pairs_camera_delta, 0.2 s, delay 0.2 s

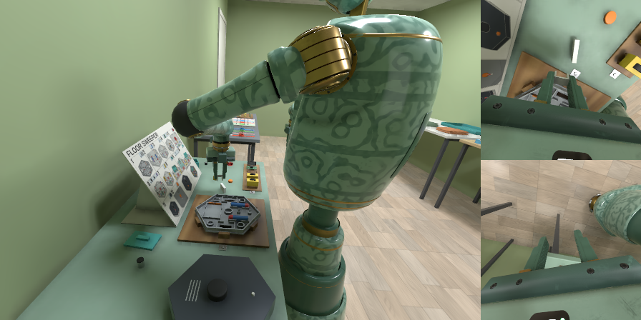R 293 -80 1267, -6 92 38, 41 37 -83, 47. L -86 65 916, -7 92 39, 97 -3 25, 24. Base. Camera 512, 6 -92 -38

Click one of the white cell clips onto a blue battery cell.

R: position x=+0 y=+0 z=+0 | L: position x=+0 y=+0 z=+0 grip=-24 | base forward=+5 left=-45 turn_left=+10.3
